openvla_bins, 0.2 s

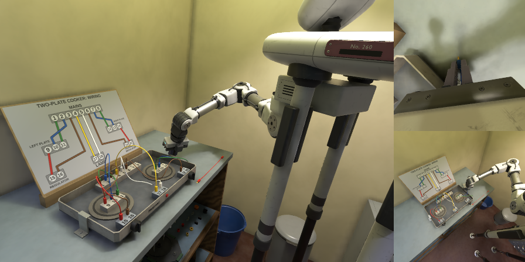R -123 127 1104, -27 76 59, 84 -12 53, 10. Base. Camera 539, 9 -93 -35

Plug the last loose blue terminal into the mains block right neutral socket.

129 119 126 128 128 128 1 128 128 128
